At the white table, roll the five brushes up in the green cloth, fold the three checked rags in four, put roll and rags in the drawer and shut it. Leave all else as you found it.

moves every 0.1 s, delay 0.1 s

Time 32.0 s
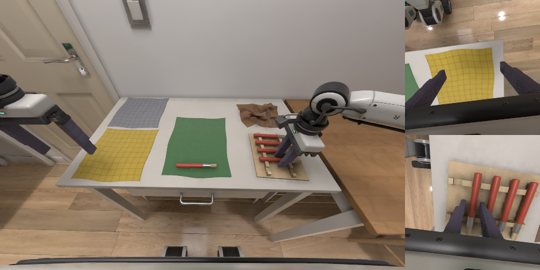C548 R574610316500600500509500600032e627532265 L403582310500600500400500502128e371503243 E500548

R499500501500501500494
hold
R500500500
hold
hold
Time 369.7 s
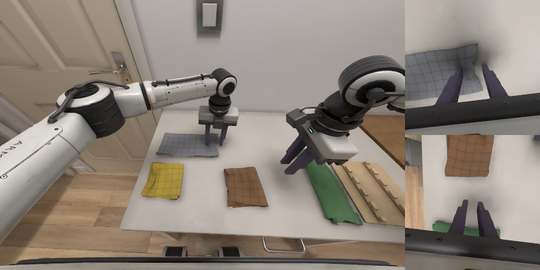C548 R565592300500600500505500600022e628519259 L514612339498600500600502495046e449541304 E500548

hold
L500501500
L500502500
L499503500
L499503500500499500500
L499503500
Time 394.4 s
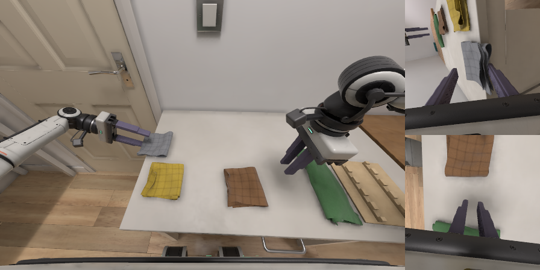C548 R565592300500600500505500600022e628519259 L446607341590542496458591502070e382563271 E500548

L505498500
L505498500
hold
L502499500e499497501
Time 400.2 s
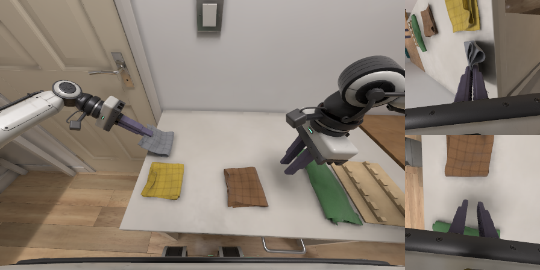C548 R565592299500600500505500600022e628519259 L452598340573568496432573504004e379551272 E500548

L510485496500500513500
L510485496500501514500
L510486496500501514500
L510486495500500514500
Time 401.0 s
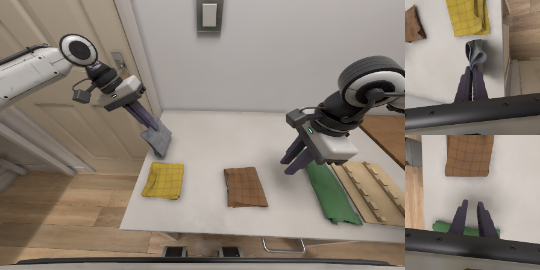C548 R565592299500600500505500600022e628519259 L460586336539592498408539505004e385538282 E500548

L510492482499498509500
L511494479499498507500
L511496477499498507500e506489505
L511497475499497506500
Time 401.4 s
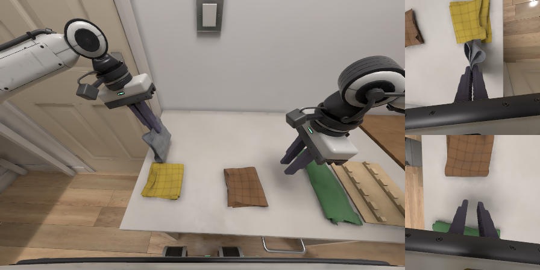C548 R565592300500600500505500600022e628519259 L464582329525597499403525502004e389534285 E500548

L510496474499497506500
L510497474499497506500
L511497475499497506500
L510497474499497506500
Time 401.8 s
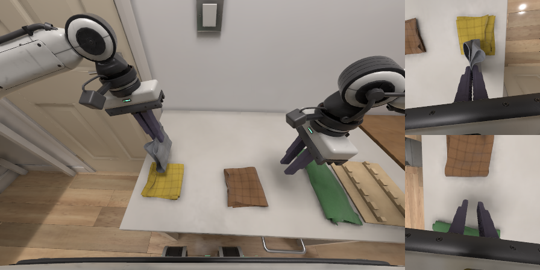C548 R565592300500600500505500600022e628519259 L469581316515599500401515497004e392529288 E500548

L510496474499497505500
L510497475499497505500
L510497476500497506500
L509497478500498505500
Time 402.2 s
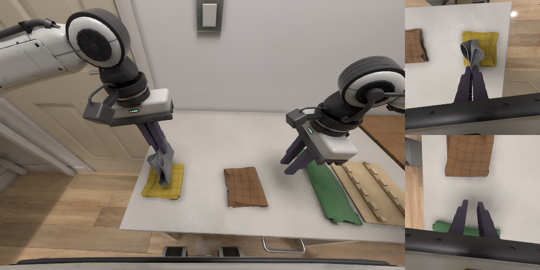C548 R565592300500600500505500600022e628519259 L474579305506600500401506492004e398525291 E500548

L508498481499498504500
L506498486499498503500
L504499491499499502500e508493503
L502499495499499501500
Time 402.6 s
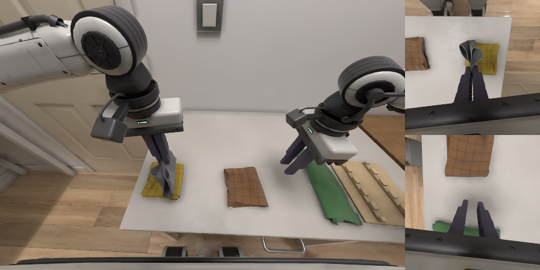C548 R565592299500600500505500600022e628519259 L477578298501600500401501489004e402523293 E500548

hold
L500500499
hold
L500500500
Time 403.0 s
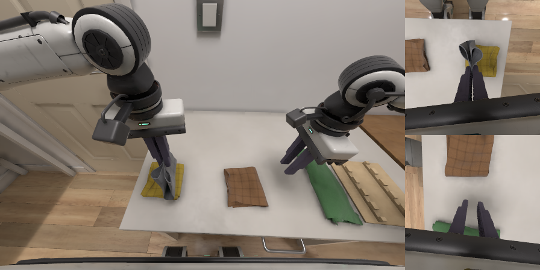C548 R565592299500600500505500600022e628519259 L477578296500600499401500488004e403522294 E500548

hold
hold
L500500500501500501500
hold
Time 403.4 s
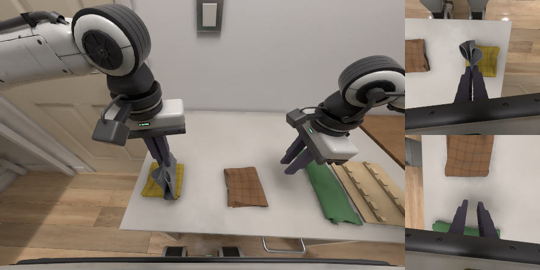C548 R565592300500600500505500600022e628519259 L477578296500600500401500488004e403522294 E500548

hold
hold
hold
hold
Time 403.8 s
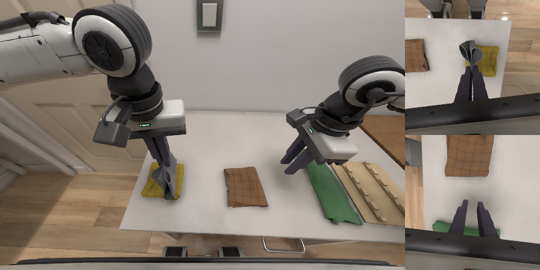C548 R565592300500600500505500600022e628519259 L477578296499600500401499488004e403521294 E500548

B494500498
B483500492
L500499499500500500500 B469500486
B457501481
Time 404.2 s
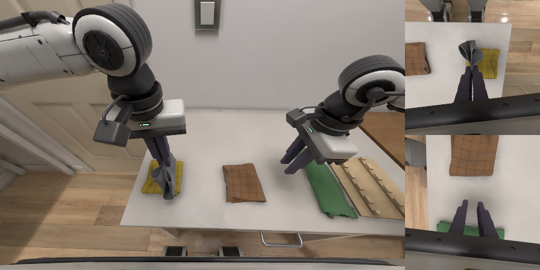C548 R565592299500600500505500600022e628519261 L477578296499600500401499488004e403521294 E500548

B448501477
L500500499 B443501474
B440502473
B441502474
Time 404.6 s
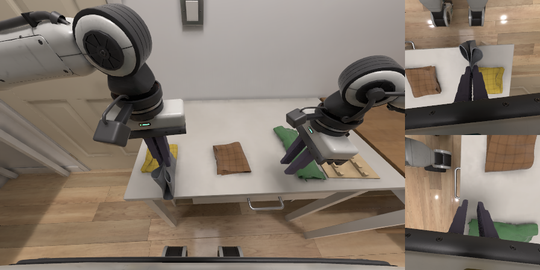C548 R565592299500600500505500600022e628519264 L477578296499600500401499488004e402522296 E500548

B446501476
R500500500 B455501479
B466501484
B478500490
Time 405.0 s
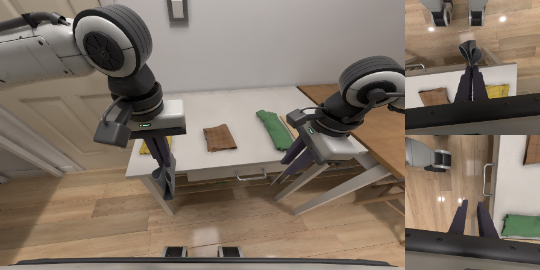C548 R565592299500600501505499600022e628519259 L477578297499600500401499488004e403522294 E500548

hold
hold
hold
hold
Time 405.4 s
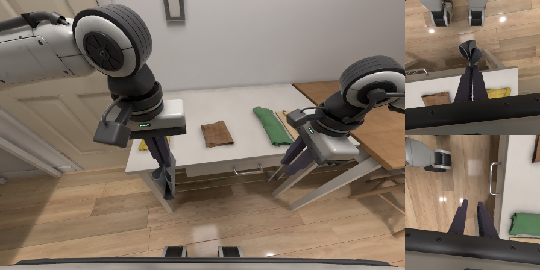C548 R565592299500600500505500600022e629519259 L477578296500600500401500488004e403522293 E500548

hold
hold
hold
hold
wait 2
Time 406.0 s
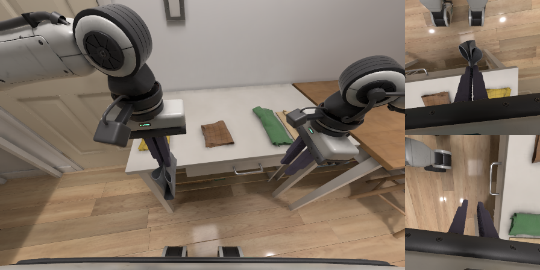C548 R565592299500600500505500600022e629519259 L477578296500600500401500488004e403522294 E500548

hold
R500501501
R499503502501499501500
R498508504503498504500
R498514506504496507500
R497519509506495509500
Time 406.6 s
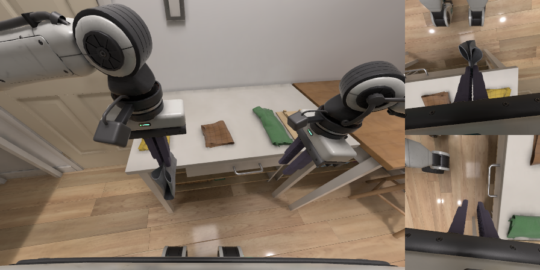C548 R565594301496600503503497600022e629520258 L477578296500600500401500488004e403522294 E500548

R495522511507494510500
R494523512507494511500
R495524513507494511500
R495524512508494511500
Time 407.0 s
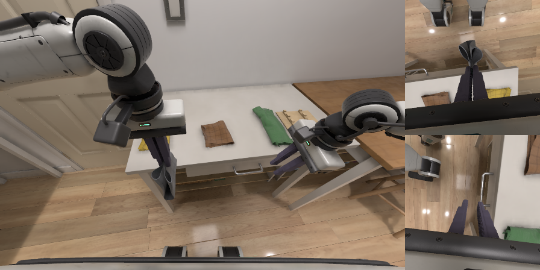C548 R562606306478597513494485599022e634529250 L477578296500600500401500488004e403522294 E500548

R495524512507494510500
R495522510506495508500
R494520509505497506500
R493518507503498504500
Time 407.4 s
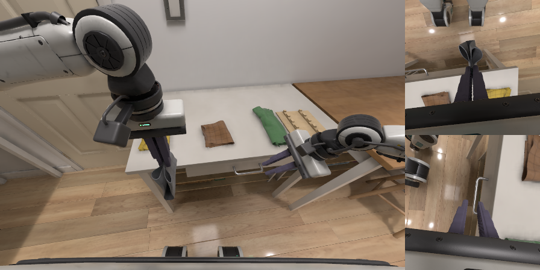C548 R560615310466592519489476596022e635533247 L477578296500600500401500488004e403522294 E500548

R493518506
R493517506e495500514
R493517505e494500516
R493516505e494501515
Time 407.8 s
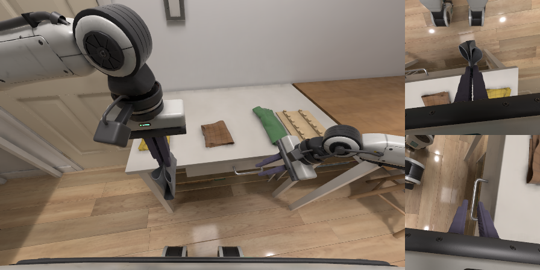C548 R557622313463591520488474596022e634534251 L477578296499600500401499488004e403522294 E500548

R494516504
R494514505
R495511503
R498507502
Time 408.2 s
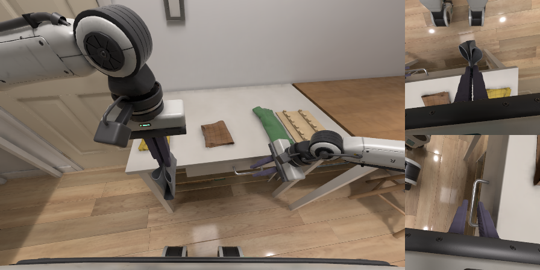C548 R554629315463591520488474596022e631535258 L477578296499600500401499488004e403522294 E500548

R499503501
hold
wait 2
R500500500
R499502500
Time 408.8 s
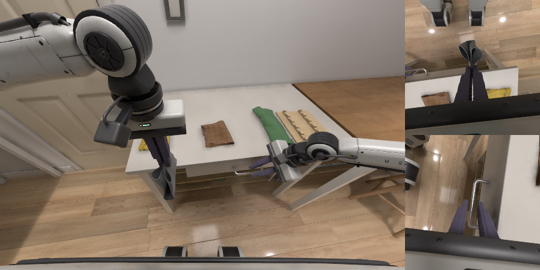C548 R554630316463591520488474596022e630536259 L477578296500600500401500488004e403522294 E500548

R498505501
R497509502
R496512503
R495512503
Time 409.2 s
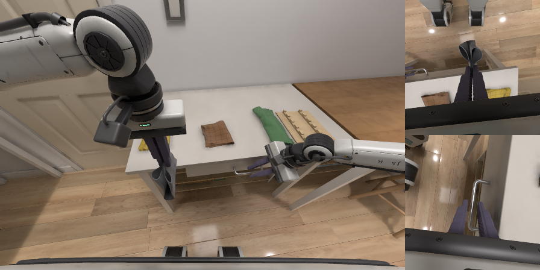C548 R553633316463591520489474596022e630537261 L477578296500600500401500488004e403522294 E500548

R495511503
R496510502
R497506501
hold
